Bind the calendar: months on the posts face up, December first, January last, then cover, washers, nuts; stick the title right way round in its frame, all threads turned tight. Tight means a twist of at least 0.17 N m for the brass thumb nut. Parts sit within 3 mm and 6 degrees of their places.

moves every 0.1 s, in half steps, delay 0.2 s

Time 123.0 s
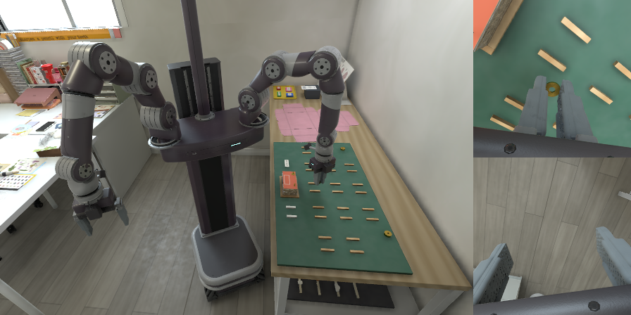C536 R393649374500600500594501533094e407538416 L572684454501600499597499525016e564557458

L426496500500538502500
L449498499500526502500
L469500501500514500500
L486500503
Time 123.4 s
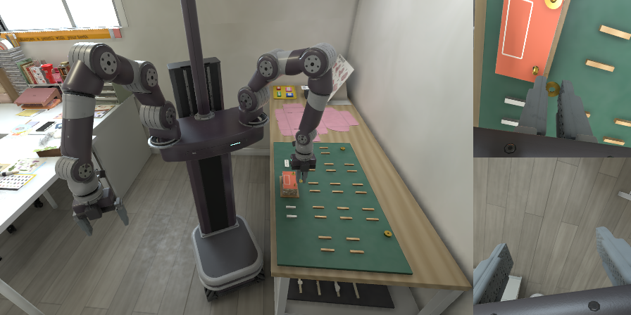C536 R392649374500600500594500533094e407538416 L554682453501600500600499493016e557555451

hold
hold
hold
hold
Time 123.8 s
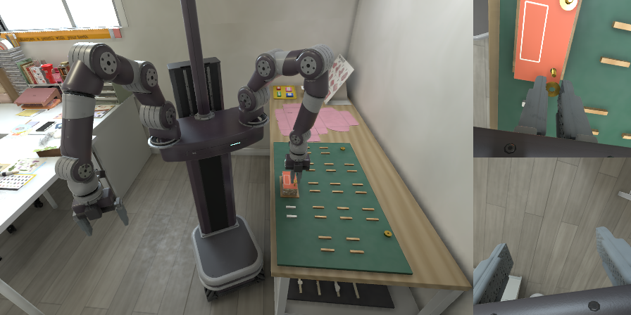C536 R393649374500600500594500533094e407538416 L552682454501600500599499489016e557555450

L500506508
L500514516
L501516512
L501514506
hold
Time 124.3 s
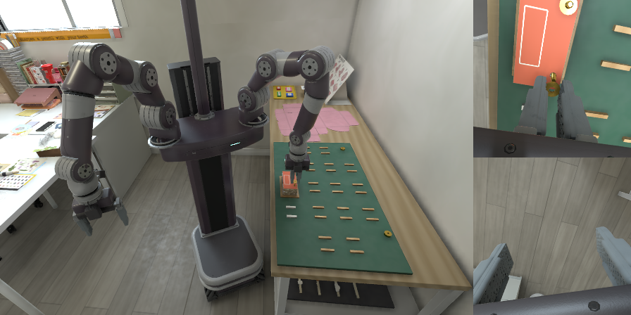C536 R392649374500600500594500533094e407538416 L552684455500600500599500489016e559558451

hold
hold
hold
L500500500
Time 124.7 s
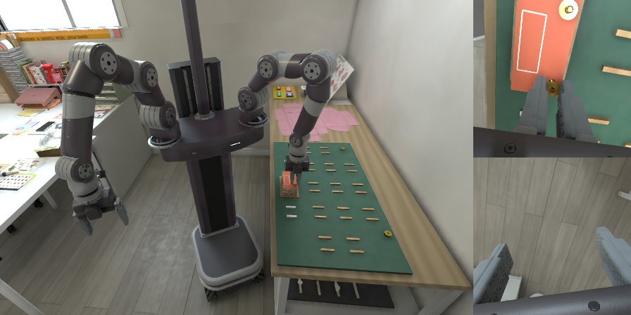C536 R392649374500600500594500533094e407538416 L552686456501600500599499489016e559559450

L500504500
L500506502
L500508502
L500510502
L498510502
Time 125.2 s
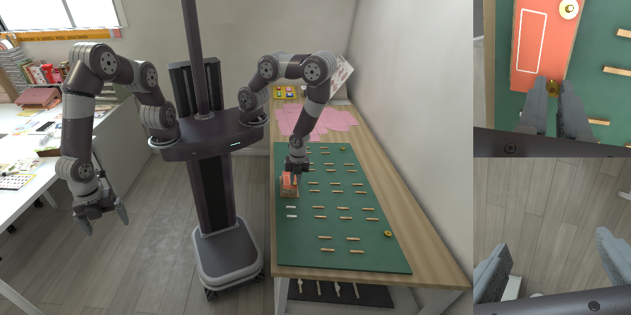C536 R393649374500600500594500533094e407538416 L552687455501600500599499489016e560561450

L498510502
L500508502500500500512
L500504502
hold
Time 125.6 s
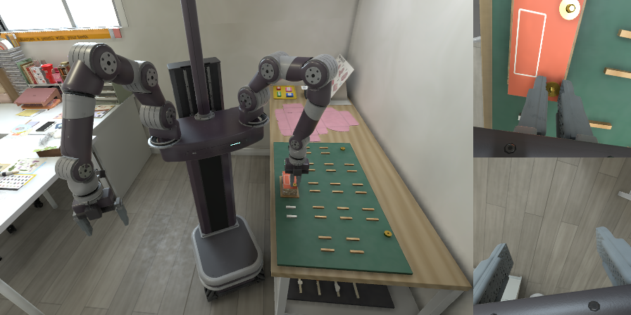C536 R393649374500600500594500533094e407538416 L552690455501600500599499489016e561563449

hold
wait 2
L498484502
L503470505500498500506
L522466524500488500500
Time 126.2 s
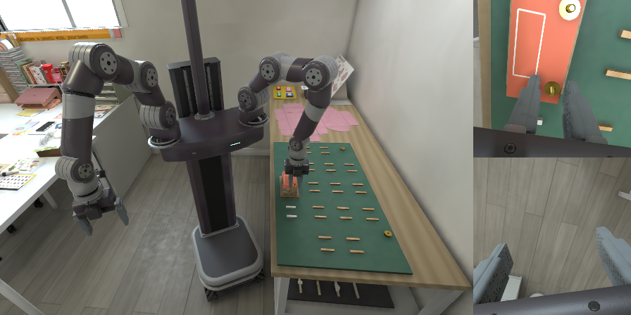C536 R393649374500600500594500533094e407538416 L552690455500600500599499489028e560562449

L541472544500476500500
L556484557498470500500
L561496562500466500500
L564504566502464500500
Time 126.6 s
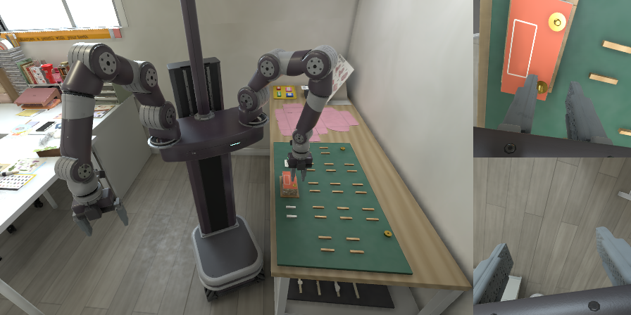C536 R392649374500600500594500533094e407538416 L558683461501600499600499501034e565556462

L563506564500464500500
L563508564500464500500
L564508566502464500500
L563508564502464500500
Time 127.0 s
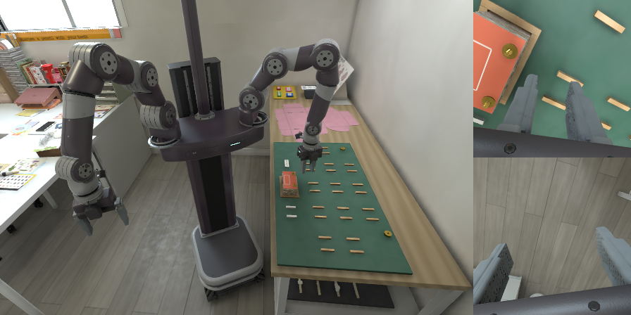C536 R393649374500600500594500533094e407538416 L572684475500600499596500528034e573557478

L563508562500464500500
L563510562500464498500
L563510564500464498500
L561508564500464500500
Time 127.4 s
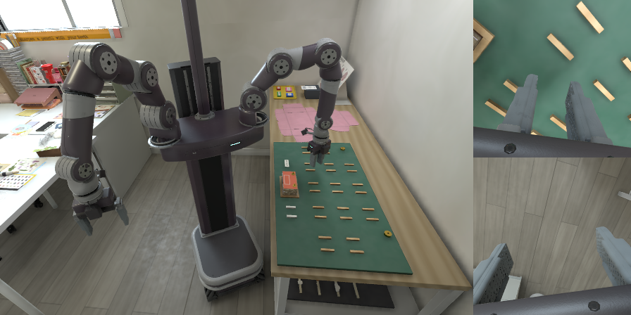C536 R393649374500600500594500533094e407538416 L587686488500600500585500552034e577560491

L561508564500464500500
L563510564502464498500
L563510564502464498500
L563508562500464500500
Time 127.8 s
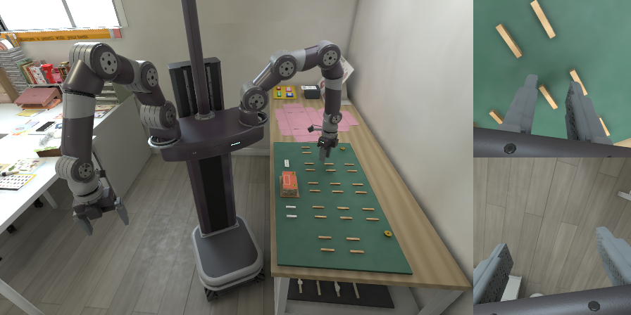C536 R393649374500600500594500533094e407538416 L600689502500600499568501573034e580565501

L563508562500466500500
L563508564502464500500
L563508564502464498500
L563508562500464498500
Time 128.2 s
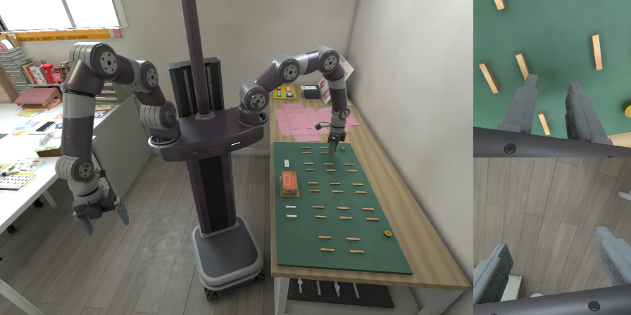C536 R393649374500600500594500533094e407538416 L614691515499600499546501589034e583573509

L561506560500466500500
L555506555502468500500
L550506548502472498500
L537504535500482498500
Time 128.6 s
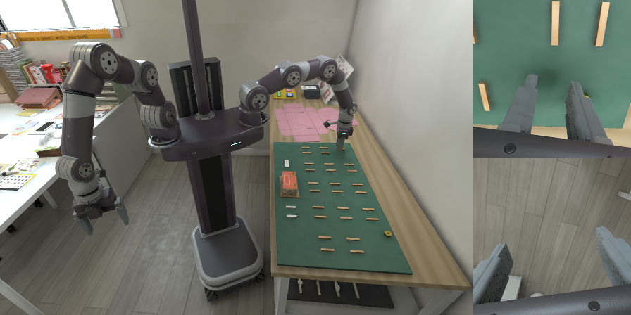C536 R393649374500600500594500533094e407538416 L628693529499600499521501598034e585585516

L521502520500490498500
L508500508
hold
hold
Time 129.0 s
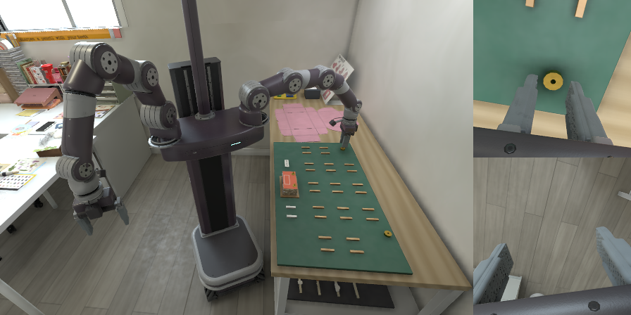C536 R393649374500600500594500533094e407538416 L635694536499600499508501600034e585592518

hold
hold
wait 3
L498512498
L498526498
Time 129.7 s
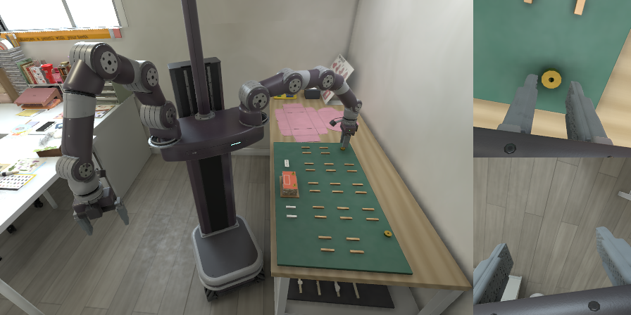C536 R393649374500600500594501533094e407538416 L636694536500600499508501600034e585592518

L498530498502500500500
L500528498
L498520498
L498508500500500500487
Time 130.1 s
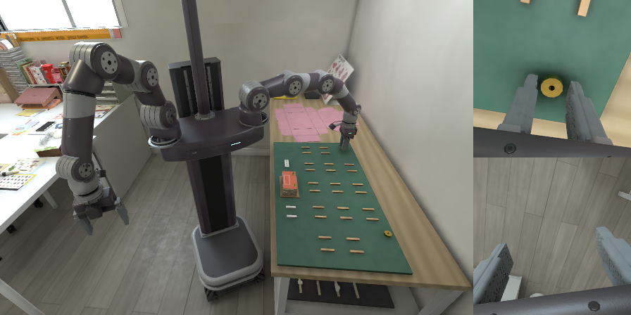C536 R393649374500600500594500533094e407538416 L635701535500600500508500600034e586598518

hold
hold
hold
L498496500500500498495
L498482498
